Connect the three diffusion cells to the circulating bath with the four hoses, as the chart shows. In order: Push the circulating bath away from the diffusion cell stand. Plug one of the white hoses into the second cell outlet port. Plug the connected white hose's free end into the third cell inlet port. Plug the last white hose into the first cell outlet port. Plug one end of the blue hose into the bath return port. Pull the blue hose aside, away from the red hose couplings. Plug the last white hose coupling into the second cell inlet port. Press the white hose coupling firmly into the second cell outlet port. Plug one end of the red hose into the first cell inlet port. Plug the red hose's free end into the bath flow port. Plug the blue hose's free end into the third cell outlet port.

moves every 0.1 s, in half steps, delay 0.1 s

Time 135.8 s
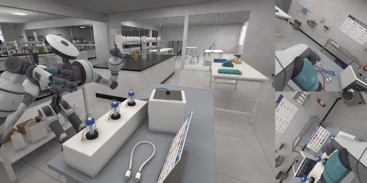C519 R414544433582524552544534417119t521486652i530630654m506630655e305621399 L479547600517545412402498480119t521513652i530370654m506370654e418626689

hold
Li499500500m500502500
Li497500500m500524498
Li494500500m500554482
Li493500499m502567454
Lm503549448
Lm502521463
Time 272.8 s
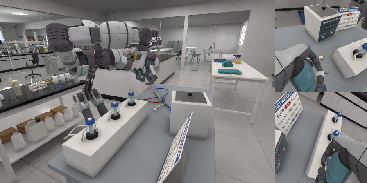C519 R512555467525591534444542428007t524538632i526577635m508554591e403495443 L513580531441577475427463558003t524460633i528429635m509444579e540595656

R534504462528474507500 L476408484519470516500
R527518470526474506500 L478406480519470516500
R516538482526474506500e519536495 L476404478520468514500
R504556495526476504500 L471408476519468512500
R497564503526478504500 L465412473518470509500e526408407
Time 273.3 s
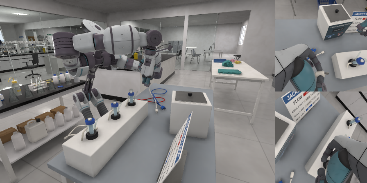C519 R518562461507579561460558429010t524537633i526580636m509554593e411507441 L506553526439573469421444524003t524460633i529429635m509444579e551576627

R491578505520482504500 L450430468518468509500e525384430
R493592506511490500500 L429450461517466507500e521364446
R496598505504496500500 L415486460516466504500e513370456
R497590503 L410522460514464503500e504386458
R498572499 L411550463513464501500e498396461
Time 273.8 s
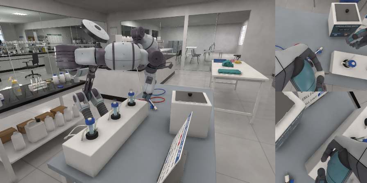C519 R516582462499573569465564432010t524537633i526580636m509554593e411518439 L490544517444574463421438495003t524460633i529429635m509444579e555550614

R500552500 L415560464511464500500t503488495e489392453
R500532500 L418566463512464498500e481394439
R499514502 L420570462510462497500e472416418
L426572460507462494500e462426405
L431576456506464491500e456444394
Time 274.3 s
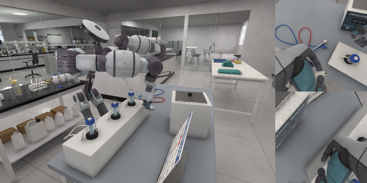C519 R516592462500573569465564432010t524537633i526580636m509554593e412523438 L470561507460579453428442463003t524460633i529429635m509444579e552524599

L439580452504464489500e451474384
R501498498 L444582450503464488500e444496379
L451586450501464487500
L454586447500464485500
L457584446498464484500
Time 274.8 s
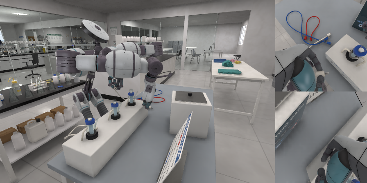C519 R516592462500573568465564432010t524537633i526580636m509554593e412523438 L455585492489583446440451437003t524460633i529429635m509444579e535519563

L456586448496464483500
L464588449496464483500
L472588450494464483500e432570417
L490586455492468482500e449604439
L506582464493474484500e467610463
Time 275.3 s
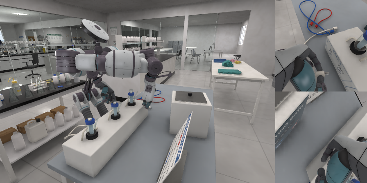C519 R516592462500573568465564432010t524537633i526580636m509554593e412523438 L449605480517581444454456423003t524460633i529429635m509444579e520529542

L517568472495482490500e484598485
L523544481e497566501
L518526492498498499500
L510510497
Lt504492497i500507496
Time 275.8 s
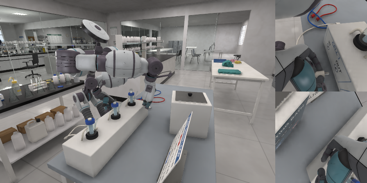C519 R516592462500573568465564432010t524537633i526580636m509554593e411523438 L453619474528578444459457420003t524460633i529429635m509444579e516549538

Lt503495498i499504498
hold
hold
Lt501495498
L502498501
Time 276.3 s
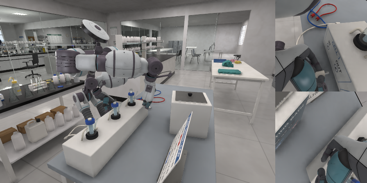C519 R516592462500573568465564432010t524537633i526580636m509554593e411523438 L453619474528578444459457420004t526460633i527428636m509444579e516549538

hold
hold
R500504500
R499518502 L510500497501496503500
R499536502 L521500495502492505500
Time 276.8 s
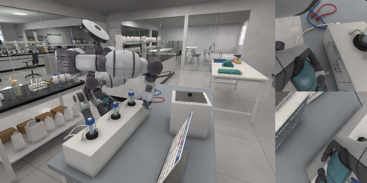C519 R516593462500573568465564432010t524537633i526580636m509554593e412524438 L453618474527578444459457420004t526460633i527428636m509444579e516549539

R499546502 L526500493502490505500
R501548503 L524502492500492504500
R501546503 L517500494
R499548504e504518500 L510500495
R499548504e501516498 L506498496e500488500
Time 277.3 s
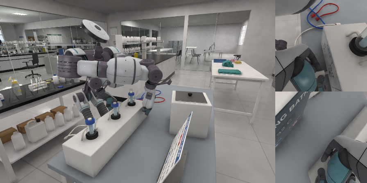C519 R516605463500573569465564432010t524537633i526580636m509554593e412529437 L459618473528580446466456417004t526460633i527428636m509444579e519550541

R499544504e501518498 L509500495e499474497
R497542503e499518497 L509500495e499470497
R492536503 L508500497e499474497
R490522505 Lt500494498i501507497e500484500
R489510506 Lt501493498i502508496
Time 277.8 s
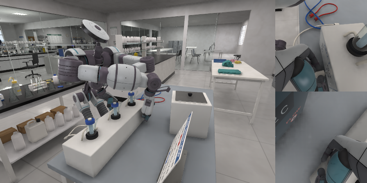C519 R515615464500573568465564432010t524537633i526580636m509554593e413534437 L461618472528579446466456417004t525460633i527427636m509444579e519545541

Lt501492497i502509495
Lt501491497i502510495
R500502500 Lt501490496i502511494
Lt502489496i502512494
L503500497t502487494i502514492
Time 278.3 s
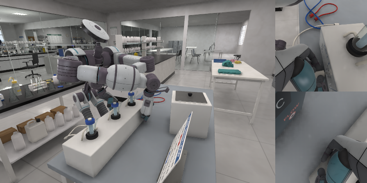C519 R513616465500573568465564431010t524537633i526580636m509554593e411534436 L461618472528579446466456417003t525460633i527428635m509444579e519544541

R495500502 L509500495499496502500t503479490i504521487m500500501e502490501
R492500503 L512500492499490504500t504476487i506524484e502480501
R490502505 L517498490495488507500t505475487i506525484e508478507
R489502506m500501501 L521498489492490510500e519482518
R487502506 L521498489489492513500m500500499e525494525
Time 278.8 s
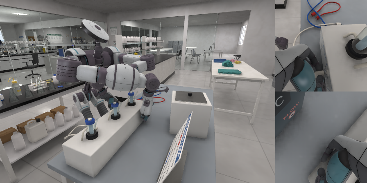C519 R513616465499573568467564431010t524537633i526580636m508554592e411534436 L462618471528579445473452417002t522459632i527428634m509444579e520540542

R486502507 L524498488487492512500t505475486i505524485
R484504507 L527500487485492511500
R482504508 L527500487485494511500
R479504509 L524500488487496510500
R479504511 L521498489489498506500
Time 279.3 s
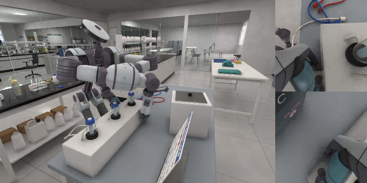C519 R512616465497573568468564430010t524536633i526580636m507554592e411534436 L464618470524574438483440422001t518458632i527428634m509444579e526542549

hold
Rm501501502 L520498488497500503500
R477504508
Rm502501502
R482500508499512497500 Lt507482491i504519490
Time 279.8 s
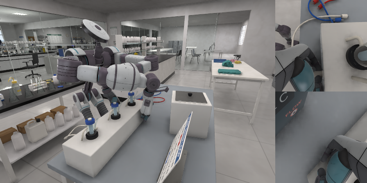C519 R512616465496573569469564430010t524536633i526580636m508554592e411534436 L464618470522573436485437424001t518457632i527428634m509444579e528543550

R499482497 L509500495t502494497i501507497
R515458489 L498500499t500501500i500501500
R518422488 L493500502i500499500
R513402494m500499500 L491500501500502500500t500501500
R505408498m499499499e497454503 L493500502e497502497
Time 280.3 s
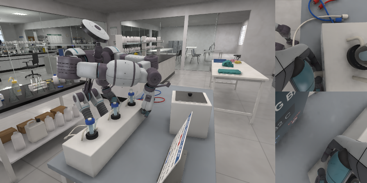C519 R515602464500573569466564431010t524537633i526580636m509555594e411528437 L463618470523573435485437424004t518459632i527426635m509444579e527543550

R501430498e499462504 Lt500503499i500498499e497502497
R500460500 Lt502507501i499493499m500501504
Lt504511502i498488500m500500507
Lt505508501m500499509
Lt504503501i499495501m500500508
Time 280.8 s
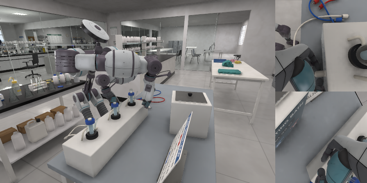C519 R515592463501573568466564432010t524537633i526580636m508554593e411523437 L463618470523573435484437424019t521469633i525415635m509445585e527543550

R500496500 L501498503m500501506
R500476500 L500482517m500501505
R500454500 L501462535t502500500
R500436500 L509444549501506498500
R499432502 L515438553502514494500
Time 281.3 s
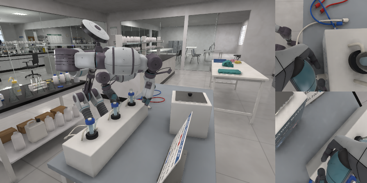C519 R515584463501573568465564432010t524537633i526580636m508554593e410520438 L463611476522573435483437424019t524469634i525414635m509446593e531539553

R502442501 L522440547504524491500e526442538
R500458500 L527444541504532489500t499500500
R500480500 L529448535507534488500
L532450534508534486500
L535448531508534484500
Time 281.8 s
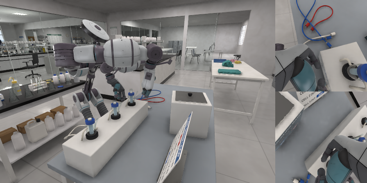C519 R516575464501573568466564432010t524537633i526580636m508554593e410516439 L469596487511574433457443430019t524469634i525414635m509446593e538525565

L538448530508534484500
L540452531508532484500
L543460534508532484500
L545472537510532485500
L549484539510532485500e522468569
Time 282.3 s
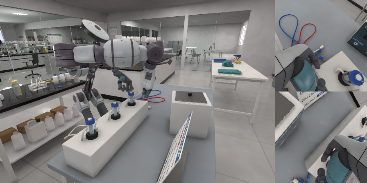C519 R516575464501573569466565432010t524537633i526580636m508554593e411516439 L479586495503577437432455442019t524469634i525414635m509446593e542516577

L551504539511532483500
L549520539511532483500
L544536537511532483500
R501500498 L540542531512530481500
L535548527514530482500
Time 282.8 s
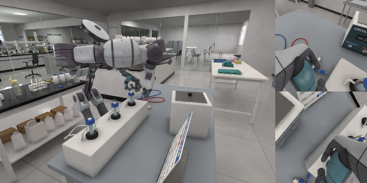C519 R516575464501573568466564432010t524537633i526580636m508554593e411516439 L492591506497584446411474464019t524469634i525414635m509446593e549513596

L531552525514530482500e509504527
L531552525514528482500
L531550525514528482500
L529546524514526482500
L526542521511522483500
